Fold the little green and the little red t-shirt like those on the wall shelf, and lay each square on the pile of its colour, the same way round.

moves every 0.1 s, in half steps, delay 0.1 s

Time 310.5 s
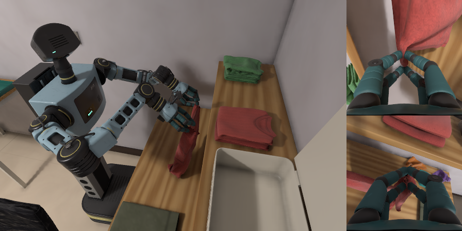C542 R511631387579559480496473404000t518501630i519510631m481513630r481498630e425610335 L522647445576562481440578516000t518506632i519490633m481493632r481504633e451655512

R504434506491496490500 L506440502495500487500
R502440505491496490500 L505442504495500487500
R503446503491496492500 L506450502497500488500
R501454503492498492500 L506458502496500489500
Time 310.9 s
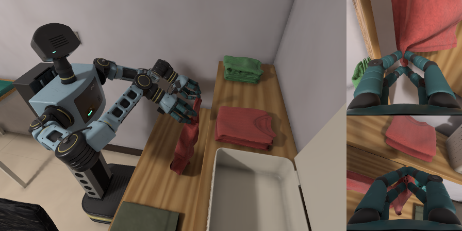C542 R512620388582553479497468405000t518501630i519510631m481513630r481498630e425606337 L524637445580556480446583514000t518506632i519490633m481493632r481504633e453652512

R501466503494498493500 L504468502497500492500
R499476502 L501478503
L499486502
hold
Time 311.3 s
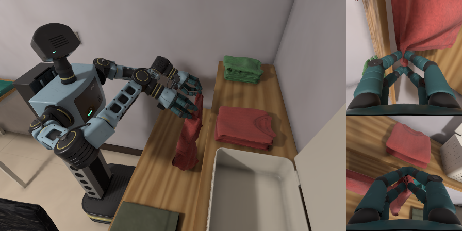C542 R512616388584550479496466406000t518501630i519510631m481513630r481498630e425604338 L524633446582553479448585513000t518506632i519490633m481493632r481504633e453651511

hold
hold
hold
hold
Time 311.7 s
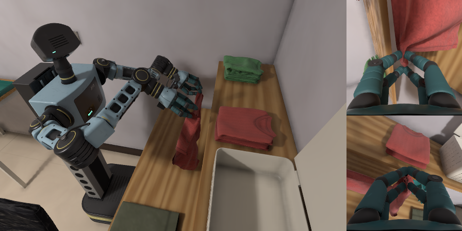C542 R512615388584550479496466406000t518501630i519510631m481513630r481498630e425604338 L524633446582553479448585513000t518506632i519490633m481493632r481504633e453651511

hold
hold
hold
hold
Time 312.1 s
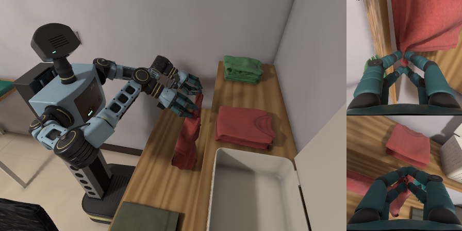C542 R512615388584550479496466406000t518501630i519510631m481513630r481498630e425604338 L524633446582553479448585513000t518506632i519490633m481493632r481504633e453651511

hold
hold
hold
hold
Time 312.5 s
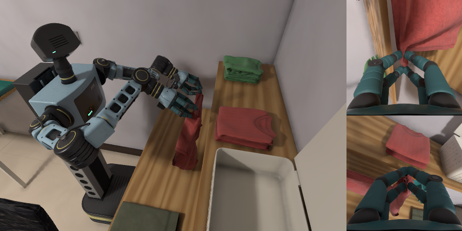C542 R512615388584550479496466406000t518501630i519510631m481513630r481498630e425604338 L524633446582553479448585513000t518506632i519490633m481493632r481504633e453651511

hold
hold
hold
hold
hold
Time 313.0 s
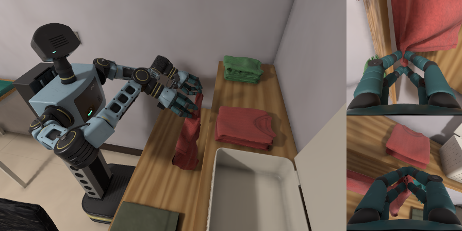C542 R512615388584550479496466406000t518501630i519510631m481513630r481498630e425604338 L524633446582553479448585513000t518506632i519490633m481493632r481504633e453651511

hold
hold
hold
hold
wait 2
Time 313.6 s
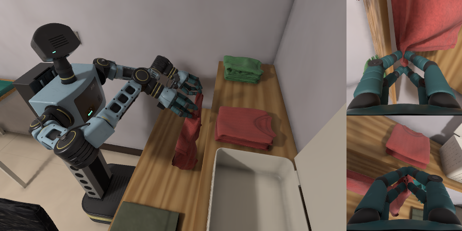C542 R512615388584550479496466406000t518501630i519510631m481513630r481498630e425604338 L524633446582553479448585513000t518506632i519490633m481493632r481504633e453651511

hold
hold
hold
hold
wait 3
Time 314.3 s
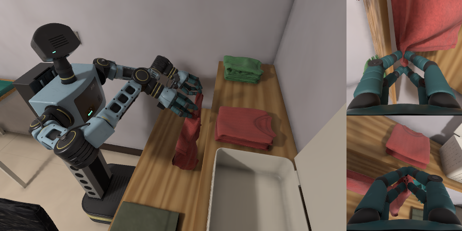C542 R512615388584550479496466406000t518501630i519510631m481513630r481498630e425604338 L524633446582553479448585513000t518506632i519490633m481493632r481504633e453651511

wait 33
Rr500534472
hold
hold
hold
hold
hold
hold
hold
hold
hold
hold
hold
B500496500
B499484500
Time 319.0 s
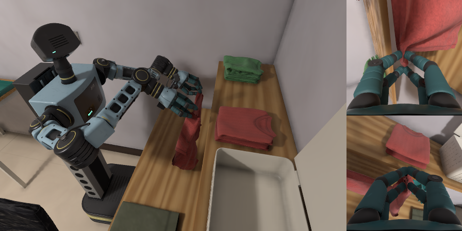C542 R512615388584550479496466406000t518501630i519510631m481513630r481498630e425604337 L524633445582553479448585513000t518506632i519490633m481493632r481504633e453651511

L496498498 B497472500
B496467500
R493498486 L492496488 B497472500
B499485500
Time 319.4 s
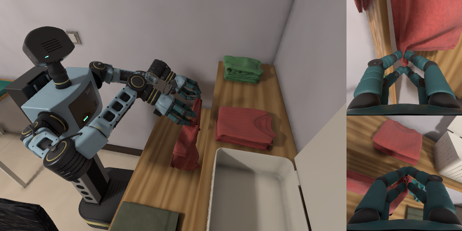C542 R508615374584550479496467406000t518501630i519510631m481513630r481498630e421604325 L520632432582553479449585514000t518506632i519490633m481493632r481504633e450651499

hold
hold
hold
hold
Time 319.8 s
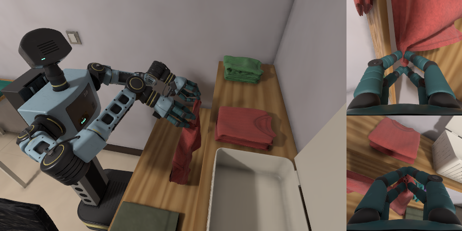C542 R509615377584550479497466406000t518501630i519510631m481513630r481498630e421604325 L522633434582553479448585512000t518506632i519490633m481493632r481504633e450651499

hold
hold
hold
hold
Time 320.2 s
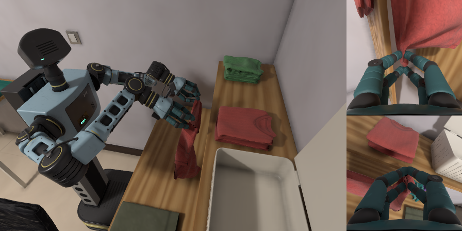C542 R509615375584550479496466406000t518501630i519510631m481513630r481498630e421604324 L521633432582553479448585513000t518506632i519490633m481493632r481504633e450651498

hold
hold
hold
hold
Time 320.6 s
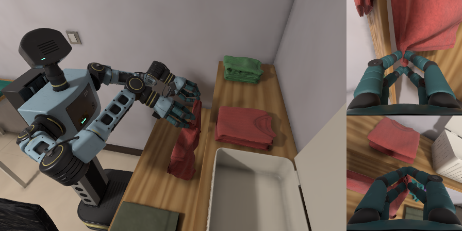C542 R509615375584550479496466406000t518501630i519510631m481513630r481498630e421604325 L521633433582553479448585513000t518506632i519490633m481493632r481504633e450651498

hold
hold
R503502497501502498500 L503502499
R509506493503504499500 L509506495
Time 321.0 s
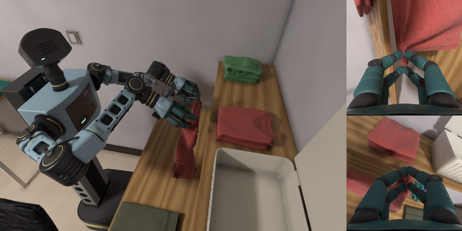C542 R509615375584550479496466406000t518501630i519510631m481513630r481498630e421604325 L521633433582553479448585513000t518506632i519490633m481493632r481504633e450651498

R517514490505508498500 L517512490
R523520488507512499500 L524518489
R523524488508514497500 L524524491
R518528488508514497500 L518530493
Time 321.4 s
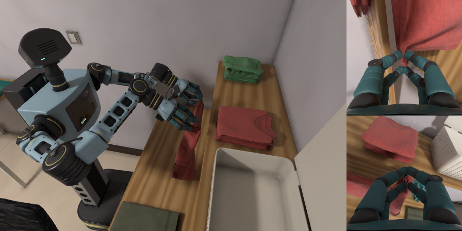C542 R513619373583550475490470405000t518501630i519510631m481513630r481498630e423606326 L525636431582553479448585513000t518506632i519490633m481493632r481504633e450651497

R508532492508514497500 L509534495
R500538496507512499500 L502540496500500500500
R492546499506512501500 L496546500501500503500
R489552500506512502500 L495552502500500504500
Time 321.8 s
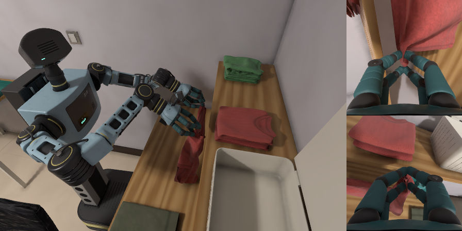C542 R514625372581551471483474405000t518501630i519510631m481513630r481498630e424608327 L526643430582554479448584513000t518506632i519490633m481493632r481504633e449654497

R486558503505510504500 L492558503501500507500
R485562504504508506500 L490560502501500507500
R480562506502506510500 L485560504502500510500
R472564510502506512500 L479560508504500511500
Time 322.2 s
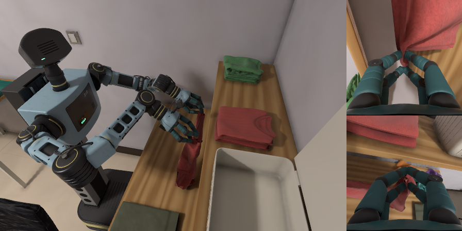C542 R512635372578554469479476405000t518501630i519510631m481513630r481498630e425612327 L525653430579557480444582514000t518506632i519490633m481493632r481504633e446658498

R463564515501504513500 L470560513505500513500
R454568519501504513500 L462562518504500515500
R448568523502504516500 L456562522504498517500
R445570526504504517500 L453560523504498517500t500483492i500525486m500524486r500475485e479516528
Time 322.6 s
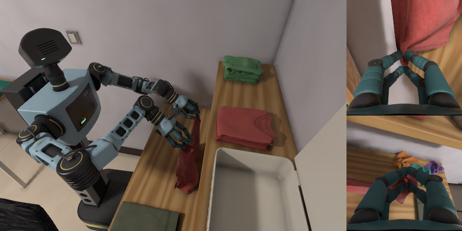C542 R505647375573560467478475406000t518501630i519510631m481513630r481498630e426616327 L520663433575564481438577516000t518506632i519490633m481493632r481504633e442662502

R442568527503504519500 L450560524505500519500t500481490i500529483m500527483r500472482
R438568528503502519500 L445560526505500519500t500478488i500532480m500531480r500468478
R433568530504502521500 L438558528505500519500t500476486i500536476m500534476r500465474
R427568532504500521500 L433558530505500519500t500474483i500538472m500537472r500463470
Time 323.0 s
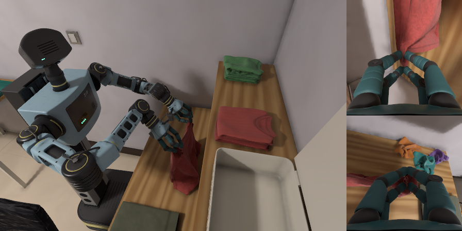C542 R495659380566568467480474406000t518501630i519510631m481513630r481498630e427620328 L511674437568572483430570517000t518506632i519490633m481494632r481503633e438665507

R425568533504500521500 L429558533505500519500t501472481i500541468m500539468r500460466
R424566535504500521500 L428558534505500519500
R422566534504500521500 L427556534506500520500i500541469
R422564534504498521500 L427554532506500520500
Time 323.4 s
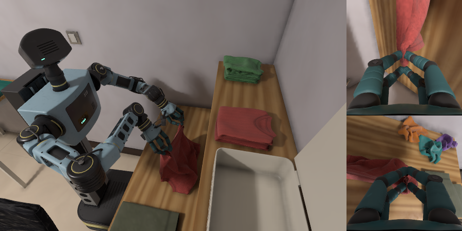C542 R482670386557576469483474405000t518501630i519510631m481513630r481498630e429624330 L499684443559579485423561519000t518506632i519491632m481494632r481503632e431668514

R423562532504498521500 L430552531506500522500
R423560532505498519500 L430552531506500522500
R423558532505500519500 L430552531506500522500
R423558532505500519500 L428552530506500522500
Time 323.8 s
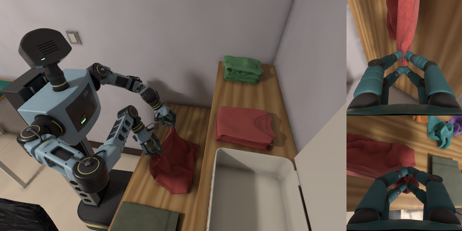C542 R469681391549582471487475404000t518501630i519510631m481513630r481498630e430630332 L487693448550586487417551521000t518506632i519491632m481494632r481503632e425669520

R425556533507498518500 L431550529506500522500
R426552529507498518500 L433546528506500522500
R432548525507498518500 L439542526506500522500e476492525
R438544523506498516500 L442538523506500520500e480492520
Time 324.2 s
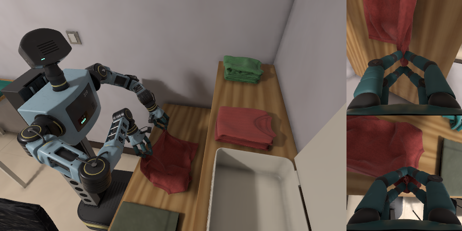C542 R457690396540588475490477403000t518501630i519510631m481513630r481498630e430635334 L475701453539592490411540522000t518506632i519491632m481494632r481503632e420668525

R444540519506498516500 L450536520506500520500e487492516
R448538519506496516500 L453532517505500518500t500474483i500538472m500536472r500463470e486496511
R452536516506496516500 L457528514505500518500t500479488i500531481m500529481r500470479
R454534515506494516500 L459528515504500517500t500485493i500523488m500521488r500478487
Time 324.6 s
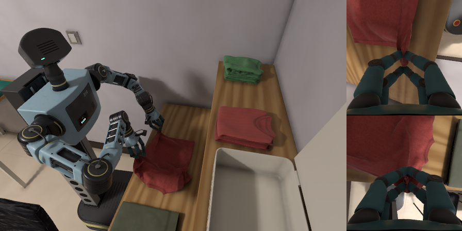C542 R448697400533592479494479402000t518501630i519510631m481513630r481498630e430640336 L467707456529595493408530524000t518506632i519491632m481494632r481503632e417667527

R459532515507494514500 L464524513504500517500
R464528513505494513500 L467522512504500515500m500522488
R472522510504496511500 L474516509503500512500
R478514506503498508500 L482512505
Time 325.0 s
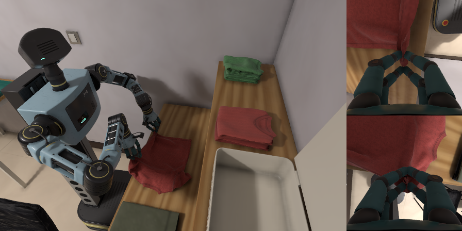C542 R442702402526595482498482402000t518501630i519510631m481513630r481498630e429643336 L462711458521598495405521524000t518506632i519490633m481493632r481503633e415667528

L488506503
L493502501501500503500
hold
R498500499
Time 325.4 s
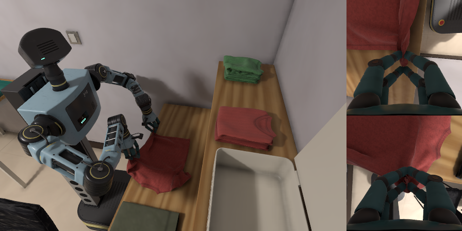C542 R440703403524596483499483401000t518501630i519510631m481513630r481498630e429644336 L460712459519598495405519524000t518506632i519490633m481493632r481503633e415667529

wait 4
L499498497
hold
hold
hold
R503500499500498500500 L499500497
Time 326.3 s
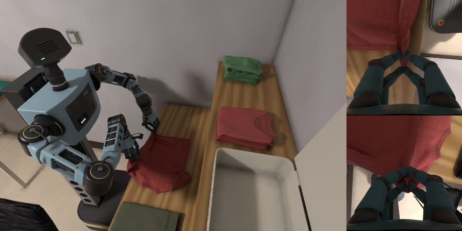C542 R441703403524596483499483401000t518501630i519510631m481513630r481498630e429644336 L461712459518598495405519524000t518506632i519490633m481493632r481503633e415667528

R508500497501498503500
R518498493501496503500 L503500499502500501500
R527498492503494503500 L505500498503498503500
R535498489503492503500 L506500496505498504500
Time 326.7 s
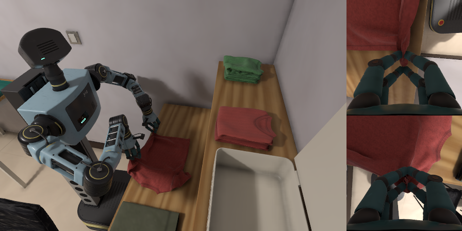C542 R443703402523596484501483401000t518501630i519510631m481513630r481498630e429643335 L461712458518598496405518524000t518506632i519490633m481493632r481503633e416668527

R540498489504490506500 L506500496507500505500
R540498489504490506500 L506500496
R540498489504490506500 L508502497505500504500
R538500488503492503500 L508502497505500504500
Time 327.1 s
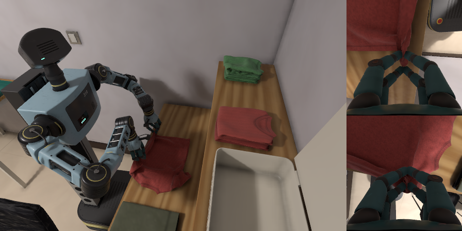C542 R450703401520597487507485401000t518501630i519510631m481513630r481498630e428641333 L463713458515599499404515525000t518506632i519490633m481493632r481503633e418669525

R537504490503492503500 L509502495505498504500
R537508490503490503500 L508504497505498504500
R539512491503490503500 L509504495505500504500
R540516489503490503500 L508506497505500504500
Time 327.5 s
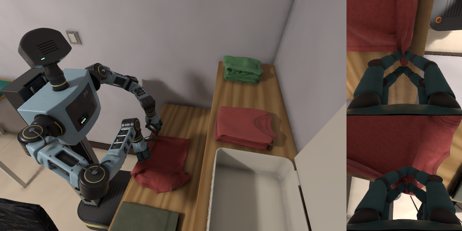C542 R457705399518598490513487402000t518501630i519510631m481513630r481498630e427641332 L464714457512599502404511524000t518506632i519490633m481493632r481503633e420670522

R537520490503490503500 L508506497505500504500
R533522490503492503500 L508508497505500504500
R530524491503492503500 L508508497505500504500
R527526492503492503500 L508510497505500504500
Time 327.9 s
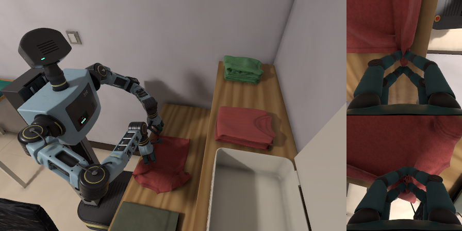C542 R463708398516598492518489402000t518501630i519510631m481513630r481498630e427642332 L466715457509599504403508525000t518506632i519490633m481493632r481503633e422671520

R525530493503494503500 L506510496505500504500
R522534494506494502500 L505512498
R520536494506494502500 L503512497503500503500
R515532496 L503510499
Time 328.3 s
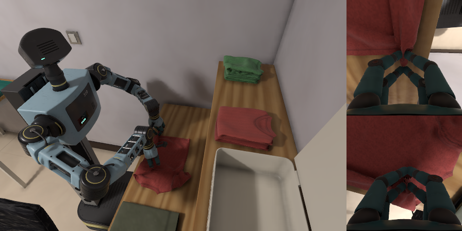C542 R467714397514599495522492403000t518501630i519510631m481513630r481498630e427644332 L467717457507600507403505525000t518506632i519490633m481493632r481503633e423672518

R511524496504498502500 L501508498503500503500
R503514497
R501506498
hold
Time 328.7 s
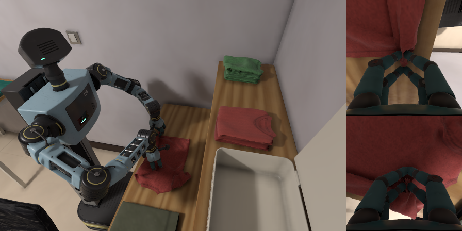C542 R469717396513599496523493403000t518501630i519510631m481513630r481498630e427645333 L467718457505600508403503525000t518506632i519490633m481493632r481503633e424672517

hold
R503496499 L500500500
R506494496 L501500498
R512492497501502498500 L503498497
R516492494 L503498497
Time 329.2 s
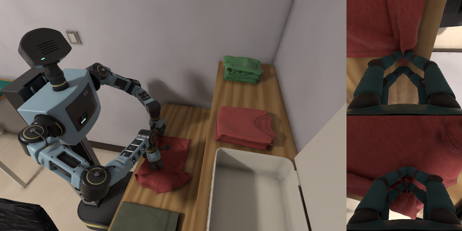C542 R470717396513599496523493403000t518501630i519510631m481513630r481498630e427645333 L468718457505600508403503525000t518506632i519490633m481493632r481503633e424672516

R518496495501504498500 L505498498
R518498495500504500500 L505500498
R518502495502504501500 L506500496
R518504495502504501500 L506500496
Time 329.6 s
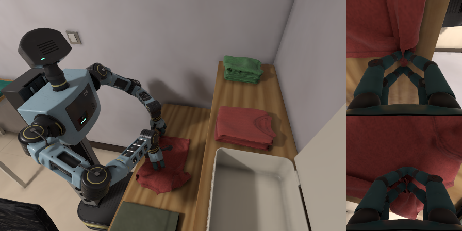C542 R473717395513599496520494402000t518501630i519510631m481513630r481498630e427645333 L469718456505600508403503525000t518506632i519490633m481493632r481503633e424672516

R515504496501504498500
R511504496501504498500 L501498498
R505502498 L501498498
hold
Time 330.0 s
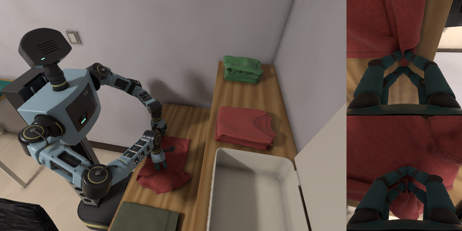C542 R476717394514599497518494402000t518501630i519510631m481513630r481498630e427645334 L470718456505600508403503525000t518506632i519490633m481493632r481503633e425672515

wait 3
Rt500523483m500465477r500533473 Li500523488m500522488
Rt500514490i500472483m500473485r500524483 L500500500t500492495i500515492m500514492r500487492
Rt500494498i500492495m500491496r500502496 L503500499t500504498i500501497m500499497r500503497
Rt500484501i500508500m500505501r500485501 L505498498t500513499i500491498m500488498r500515498
Rt500482501i500511501m500508501r500482501 L508498497t500514500i500489499m500487500r500515499
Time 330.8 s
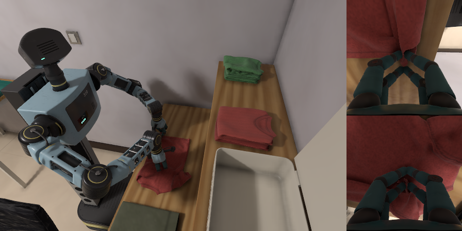C542 R476718395514599497518494402000t518496630i519509630m481512630r481495630e427645334 L470718456505600508403503525002t518509631i519490631m481492631r481506631e425672514

R500498500t500486502m500510502r500482502 L508498497i500489500
Ri500506501m500506501r500491501 L508498497t500504500i500495500
R500496500t500494500i500505500m500505500r500495500 L507498499t500505500i500494500m500493500r500507500
R501492498t500494500i500506500m500505500r500496500 L505496498499500497500i500495500r500506500
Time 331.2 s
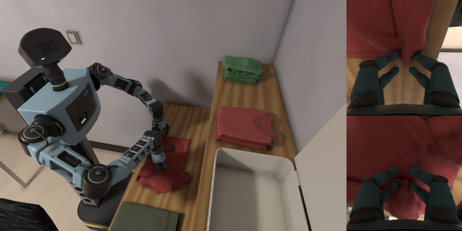C542 R476717395514599497518494402023t518480631i519519631m481521631r481478631e428645334 L472718455505600508403503525025t518521631i519480631m481480631r481519631e426672514

R501488498 L505490498498500495500
R503482497 L505484498495500491500
R506478496m500501500 L505480498493500491500
R511474496 L508476497492500492500
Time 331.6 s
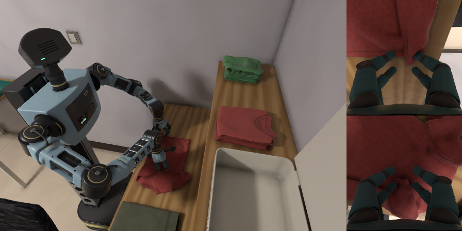C542 R477715394514599497518495402033t518475631i519525631m481525631r481475631e428644334 L473717455508599506403507525033t518525631i519475631m481475631r481525631e426672515

R516472494499500497500 L514472497492500492500
R521470492498500495500 L522468494492500492500
R524466489499500493500 L527464494491500492500
R527466488497500492500 L527464492490500493500
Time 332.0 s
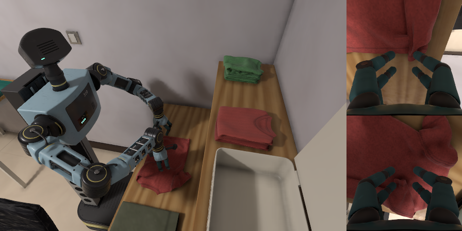C542 R480711393515599496518494402034t518475631i519525631m481525631r481475631e428642333 L476712454513599502404512524034t518525631i519475631m481475631r481525631e427671515

R525468487499500493500 L527466492492502494500
R520474489499500493500 L522472494493502495500
R516480489498500495500 L518478495495500496500
hold
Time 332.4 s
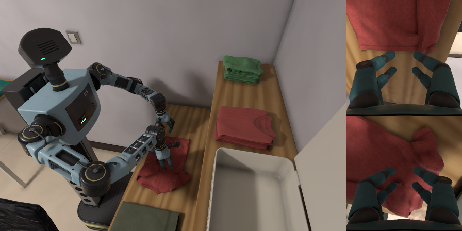C542 R484706391519598496518492402034t518475631i519525631m481525631r481475631e429639333 L481707453516599497404516524034t518525631i519475631m481475631r481525631e428669515

R503494497
hold
hold
hold
R500500500t500497500i500503500m500503500r500497500 L500498500498498499500
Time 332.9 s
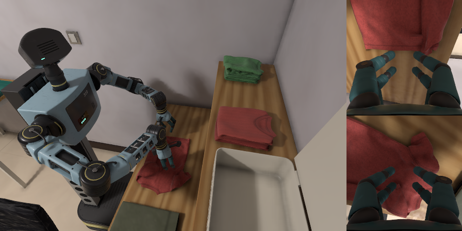C542 R485705391520598495518491402034t518475631i519525631m481525631r481475631e429639333 L482706453517599496404517524034t518525631i519475631m481475631r481525631e428669515

R501500498501498498500 L501498498498496499500
R505500498501496498500 L505500498498490499500
R509498495503494499500 L508500497496484498500
R515498496503494497500 L513500495496476500500
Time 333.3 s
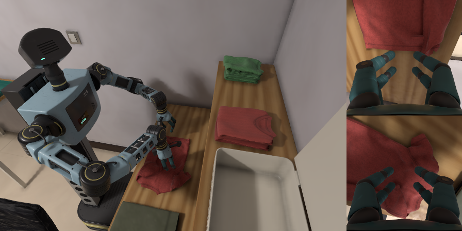C542 R486705391521598496519491402039t518472631i519528631m481528631r481472631e429639333 L483706452517598495403518519034t518525631i519475631m481475631r481525631e429670514

R518498495503492497500 L516502494494472499500
R520498494502490496500 L518502493494466499500
R523498492502490496500 L519502491492464499500
R526498491504488495500 L522502490492460499500
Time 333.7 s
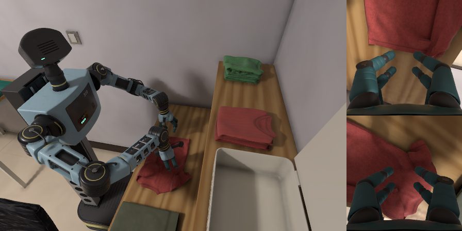C542 R490705390522597498524493403039t518472631i519528631m481528631r481472631e429639333 L486706451518598495402518500034t518525631i519475631m481475631r481525631e429671511

R527498492504488495500 L522502490492460499500
R527498492504486495500 L523502488491458500500
R527498492504486495500 L523502488491458500500
R526498491504486495500 L523502488492458499500
